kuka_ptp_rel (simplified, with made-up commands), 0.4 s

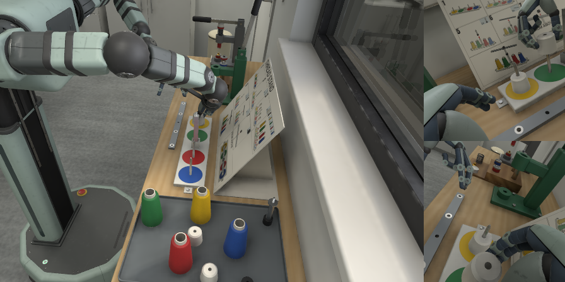R joints 100 5 49 67 14 -39 -63, 503 57 855, -40 5 -92, 34 94 -10, 30, tips 13 18 104, 20 60 105, 5 61 105, -8 36 47. L joints 122 87 18 134 4 20 -65, 381 223 840, 6 -50 -86, -100 1 -7, 81, tips 13 11 103, 20 -89 104, 5 -89 105, -8 -34 56. Torso joints 715. Base. Camera 558 -787 1430, -1 78 -62, 100 6 7

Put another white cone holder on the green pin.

R: PTP_REL {A1 -6.20, A2 -2.14, A3 -2.37, A4 -5.48, A5 -2.67, A6 0.64, A7 -1.89}
R: GRIP(15.1)
L: PTP_REL {A1 0.00, A2 0.07, A3 -0.02, A4 0.04, A5 0.00, A6 0.03, A7 -0.07}
